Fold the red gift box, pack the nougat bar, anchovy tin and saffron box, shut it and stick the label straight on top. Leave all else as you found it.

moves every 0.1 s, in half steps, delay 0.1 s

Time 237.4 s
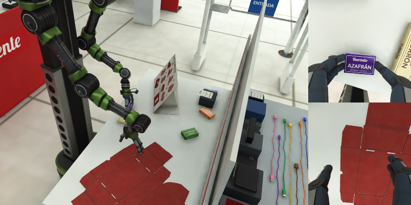C540 R482784493499600500583500444126t500425646i512574647m488574647e425698519 L475801601520598497486500401064t500542645i512460646m488460646e398705654

hold
hold
L498510501
L498522501
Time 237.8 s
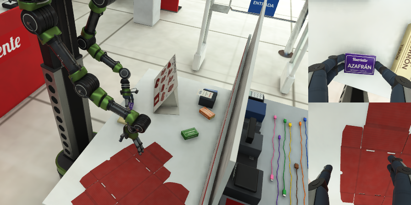C540 R482784494499600500583500444126t500425646i512574647m488574647e425698519 L475801601521598498486500401064t500542645i512460646m488460646e398705654

L498530501
L498532501
L498524501
hold
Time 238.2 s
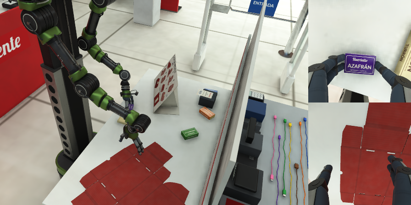C540 R482784494499600500583500444126t500425646i512574647m488574647e425698519 L475806601521598498486500401064t500542645i512460646m488460646e400706653

hold
hold
hold
R518504496494510492500 Lt500493500i500506500m500506500
R540510496489522481500 Lt500500501i500501500m500500501
